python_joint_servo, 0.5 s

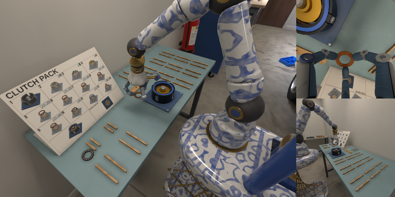R joints 17 24 26 111 -14 48 -74, 483 38 83, 1 1 -100, -2 100 1, 40, tips 0 -30 133, 23 13 132, -23 13 132. Torso joints 521. Base. Camera 117 472 604, 42 -59 -69, -82 -58 0
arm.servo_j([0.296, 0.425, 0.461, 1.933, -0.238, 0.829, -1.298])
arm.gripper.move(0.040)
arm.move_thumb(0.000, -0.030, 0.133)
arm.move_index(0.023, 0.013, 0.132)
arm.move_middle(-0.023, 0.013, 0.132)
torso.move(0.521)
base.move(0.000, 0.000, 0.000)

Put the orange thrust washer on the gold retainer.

arm.servo_j([0.583, 0.270, 0.434, 2.076, -0.154, 0.822, -1.646])
arm.gripper.move(0.025)
arm.move_thumb(0.000, -0.027, 0.132)
arm.move_index(0.021, 0.010, 0.131)
arm.move_middle(-0.021, 0.010, 0.131)
